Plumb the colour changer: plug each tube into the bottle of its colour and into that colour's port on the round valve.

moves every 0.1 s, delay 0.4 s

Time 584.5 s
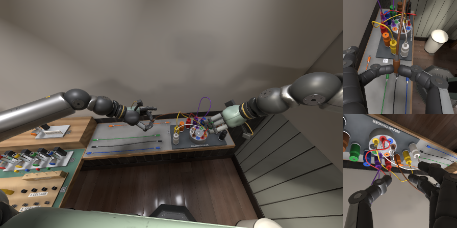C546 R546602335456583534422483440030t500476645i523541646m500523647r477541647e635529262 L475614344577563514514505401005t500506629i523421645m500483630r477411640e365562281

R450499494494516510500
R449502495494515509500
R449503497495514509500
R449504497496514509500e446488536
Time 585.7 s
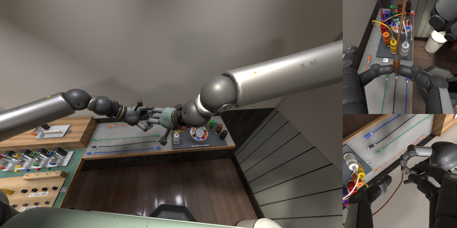C546 R485597333452574548420441511030t500476645i523541646m500523647r477541647e590515301 L476615344577563514514505401005t500506629i523421645m500483630r477411640e366562281

R492510509
R497505505
hold
hold
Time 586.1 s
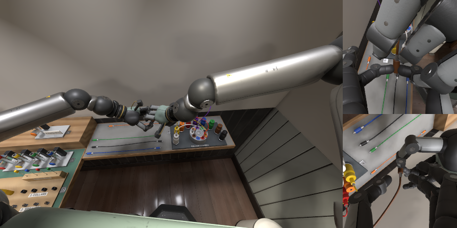C546 R480604342452574548421440512030t500476645i523541646m500523647r477541647e584521305 L475614344577563514514505401005t500506629i523421645m500483630r477411640e365561281

hold
hold
hold
Rt500515500i500494500m500490500
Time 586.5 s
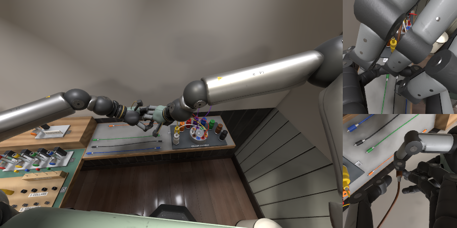C546 R478607345452573548421440512030t500476645i523541646m500523647r477541647e582523307 L476614344577563514514505401005t500506629i523421645m500483630r477411640e365561281

R501500499
Rm500490500
Rm500489499
Rt500505499
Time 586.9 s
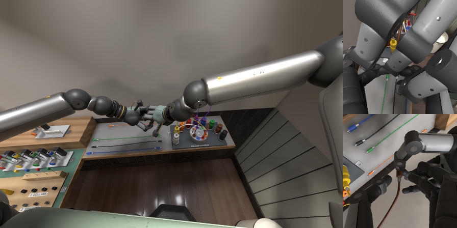C546 R478607345452573548421440512030t500476645i523541646m500523647r477541647e582523307 L475614344577563514514505401005t500506629i523421645m500483630r477411640e365561281

Rt500507499m500491498
Rt500509498m500489496
Rt500511497m500490496
Rt500512495
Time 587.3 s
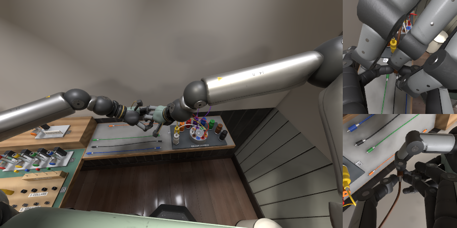C546 R478607345452573548421440512007t500488645i523535647m500513647r477541647e582523307 L475614344577563514514505401005t500506629i523421645m500483630r477411640e365561281

Rt500513494
Rt500513492
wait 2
L502499498500500500500
hold
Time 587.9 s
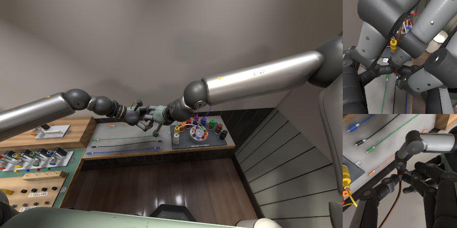C546 R478607345452573548421440512004t500490646i523535647m500512648r477541647e582523307 L475614344577563514514505401005t500505629i523421645m500483630r477411640e365561281

hold
hold
hold
hold
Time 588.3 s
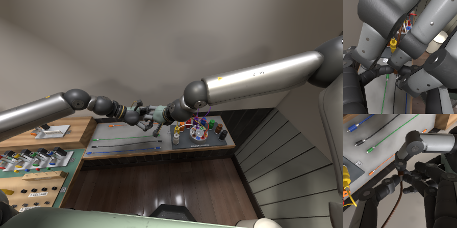C546 R478607345452573548421440512003t500492644i523535647m500513648r477541647e582523307 L475614344577562514514505401005t500505629i523421645m500483630r477411640e365561281

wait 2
Rt500504498i500554492m500485494r500551490
Rt500512494i500560488m500473486r500554488
Rt500519490i500544490m500465479r500539491
Rt500516492i500510496m500467482r500528492
R498498499500499500500t500510495i500503499m500473486r500525492 Lt500482483i500507504
Ri500503499 L504501497
Rt500511494m500472486
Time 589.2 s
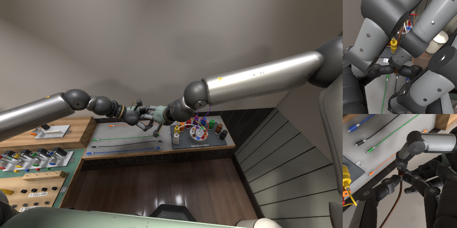C546 R479607345452573548421440512003t500492643i523575645m500513648r477557649e583523307 L475614344577562515515505401004t500506630i523417642m500484631r477411640e365561281

R498497499t500512493m500471485r500524491
hold
Rt500514492i500502499m500469483r500523492
Lt500481482m500525482
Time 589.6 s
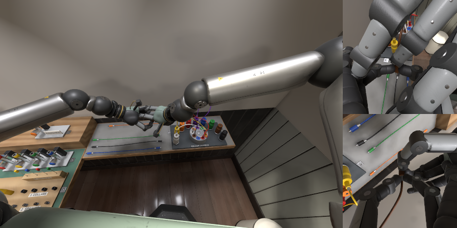C546 R479607345452574548421440513001t500493643i523580644m500512647r477559651e583523307 L475614344577562515515505401005t500507631i523415641m500484631r477411640e365561280

Rt500515491i500501499m500467481r500522493
hold
Rt500517491i500499500m500466480r500521493
hold
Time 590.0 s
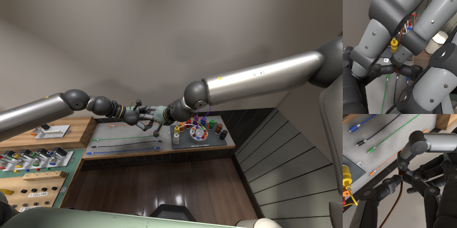C546 R479607345452574548421440513001t500493643i523580644m500512647r477559651e583523307 L475614344577562515515505401005t500507631i523415642m500484631r477411640e365561280

Rt500517490r500520494
hold
hold
hold
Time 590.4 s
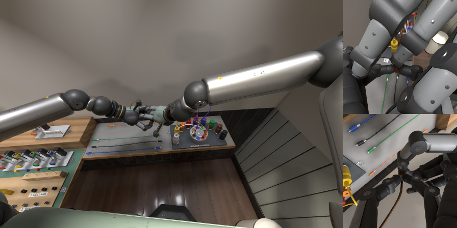C546 R479607345452574548421440512001t500493643i523579644m500512647r477558651e583523307 L475614344577562515515505401005t500507631i523415642m500484631r477411640e365561280

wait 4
Lt500481481i500506503m500525483
hold
hold
hold
Ri500496501r500500499
Ri500487505r500499499
Ri500487505r500499499
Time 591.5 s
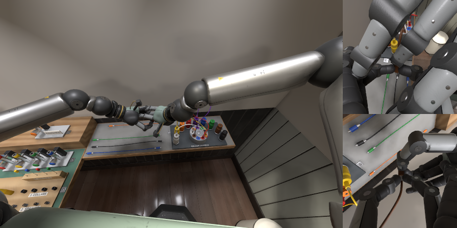C546 R479607345452574548421440512000t500493643i523578645m500511647r477557651e583523307 L475614344577562515515505401005t500506631i523417642m500484631r477411640e365561280

Ri500486504r500499499
Ri500486503r500498499
Ri500486503r500497499
Ri500488502r500497499
Ri500491501r500496499
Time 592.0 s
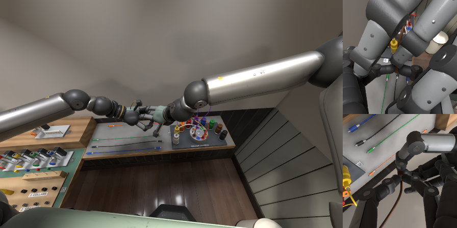C546 R478607345452574548421440512000t500493643i523571647m500510647r477553651e583523307 L475614344577562515515505401005t500506631i523419644m500484631r477411640e365562281

hold
hold
Lt500490492m500514493
Lt500500501m500501500
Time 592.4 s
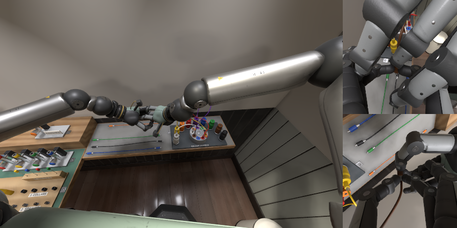C546 R478607345452574547421440512000t500492643i523553652m500510647r477549650e583523307 L475614344577562514515505401005t500506630i523421645m500484631r477411640e365562281

Lt500501500m500500501
Lt500501500m500499500
Lt500502500
Lm500499500
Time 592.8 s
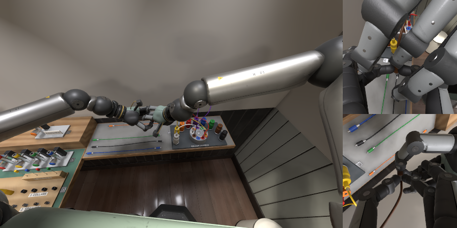C546 R478607345452574547421440512000t500492643i523548652m500510647r477546649e582523307 L475614344577562514515505401005t500506630i523421645m500483631r477411640e365561281

Lt500506500i500498499m500495500r500499499
Lt500512499i500488493m500491500r500494495
Lt500514498i500486492m500490499r500491493
Li500486492m500495500r500491493
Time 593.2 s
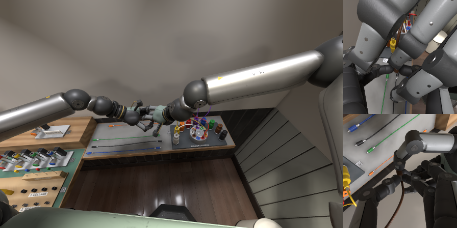C546 R478607345452574547421440512000t500493643i523548652m500510647r477546649e582523307 L475614344577562514514505401008t500508631i523421645m500482631r477411640e365562281

Lt500506499i500488492m500500499
Li500490492m500503500r500489491
Lm500504500r500489491
hold
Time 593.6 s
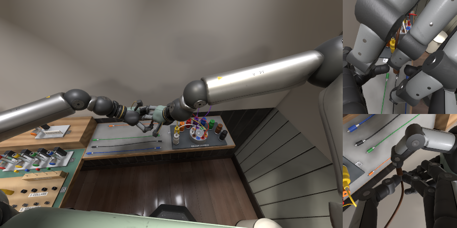C546 R478607345452574547421440512000t500493643i523548652m500510647r477546649e582523307 L475614344577562514514505401027t500518629i523410639m500474631r477409639e365562281

L496498499501501501500i500496496m500503500r500496496
L487497498502502502500m500503500
R505495499 L478496497504503503500
R512488499 L471496496506505505500
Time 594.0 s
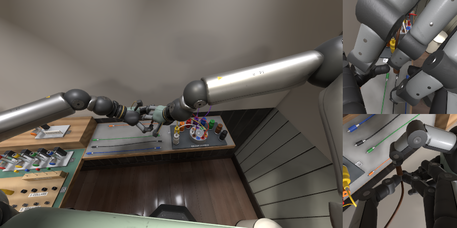C546 R478607345452574547421440512000t500493643i523548652m500510647r477546649e582523307 L475614344577562514514505401029t500522628i523401633m500476631r477402633e365562281

R524484496501497499500 L469497496510509508500
R538486491503493497500 L472498496514513511500
R548489487505491496500e549496474 L477500497517518515500
R551493484505489496500e551499469 L483501498519523519500
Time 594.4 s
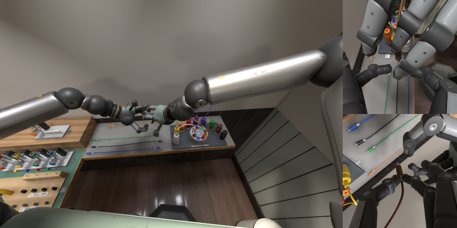C546 R479606345452574547421440512000t500493643i523548652m500510647r477546649e583523307 L470614343576564514511509401026t500522629i523402633m500479631r477398630e363560278

R552493483505488496500e552503463 L489503499520527521500
R551494483504488495500 L497504499519529521500e512492526
R551494484505488495500 L502506499518531521500e515492531
R552493487506487494500 L505507500517533522500e520492535
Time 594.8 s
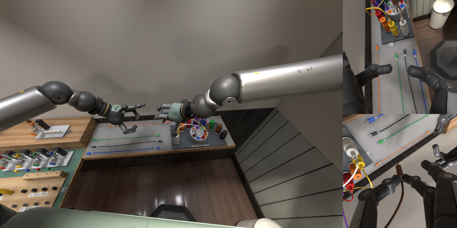C546 R493601342451574546418443503000t500493643i523548652m500510647r477546649e599520299 L457614343567572514490528405025t500522629i523402633m500479631r477398629e361557273

R553494494506485493500 L508509500515535522500e525489537
R551495504508482492500 L509510500512536522500e529480538
R550498515509479491500 L510512500510537520500e532469535
R546499525510477490500 L510513501509537516500e529466527
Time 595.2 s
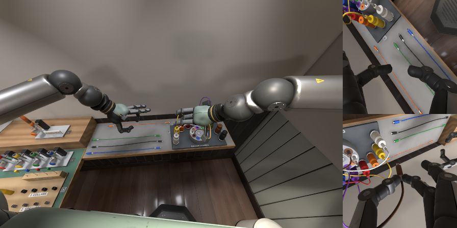C546 R519598335448574543415451481000t500493643i523548652m500510647r477546649e622523281 L454617342546588512436542436025t500522629i523402633m500479631r477398629e365553282

R544499530511476489500 L513516501508539515500e531476527
R542499530511476489500 L521518501506541514500e540488532
R542499530511475489500 L532522501504542514500i500496496e553488537
R544499531512475489500e492495514 L541525502503543514500e565487538
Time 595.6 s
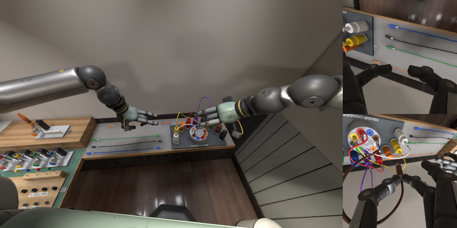C546 R540597339445576536420465452000t500493643i523548652m500510647r477546649e634529263 L457622343523597510404524489025t500522629i523402633m500479631r477398629e376545297

R542503529511477489500e491498518 L541527503501540512500e565495532
R539512525510479490500e490500520 L535527502500534509500
R527523519508484492500e492509520 L524527500500528506500i500496496
R512537509505491495500e496516516 L512527499500523503500
